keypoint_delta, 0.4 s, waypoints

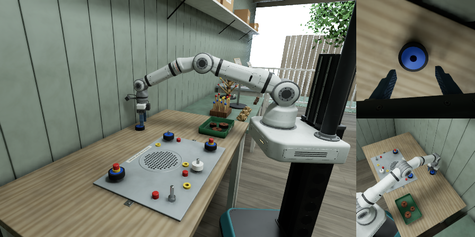R -203 407 1119, 1 100 0, 3 0 100, 70. Base. Camera 448, 1 32 95, 100 -2 0

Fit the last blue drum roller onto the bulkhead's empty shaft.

R478501498499501500499501500 B500500500
